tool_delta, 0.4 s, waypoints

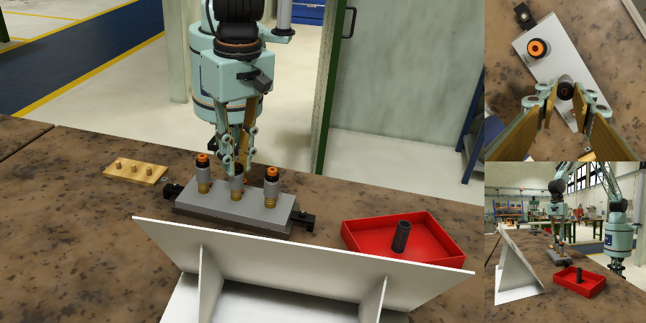R -5 484 754, 0 100 0, -85 0 -52, 27. Camera 624, 1 54 84, 100 -1 0

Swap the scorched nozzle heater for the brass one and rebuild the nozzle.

R500500500500500502511
